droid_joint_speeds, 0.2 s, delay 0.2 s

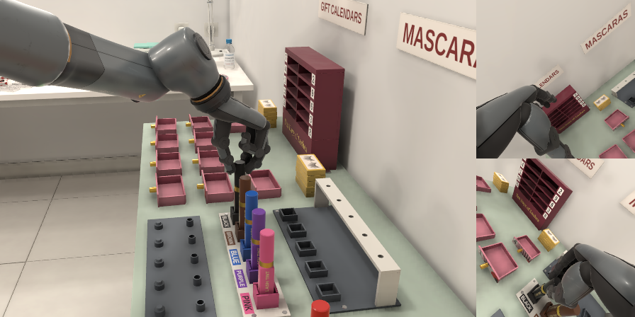R joints 51 75 -76 124 37 -46 61, 537 -164 112, -1 0 -100, 94 35 -1, 10, tips 16 31 123, 24 56 124, 6 58 124, -14 43 56. L joints 67 62 -41 126 63 -98 70, 543 113 391, 0 0 -100, -100 0 0, 96, tips 17 13 122, 29 -106 123, 6 -107 125, -18 -107 121. Torso joints 713. Base. Camera 442 -925 448, 11 91 -39, 99 -12 0

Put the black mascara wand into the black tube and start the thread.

[-0.02, -0.67, 0.16, -0.21, -0.05, -1.57, 1.45, 1.00, 0.000, 0.000, 0.000, 0.000, 0.000, 0.000, 0.000, 0.000, 0.000, 0.000, 0.000, 0.000, 0.00, 0.00, 0.00, 0.01, 0.00, 0.00, 0.00, 0.00, 0.000, 0.000, 0.000, 0.000, 0.000, 0.000, 0.000, 0.000, 0.000, 0.000, 0.000, 0.000, 0.000, 0.000, 0.000, 0.00]
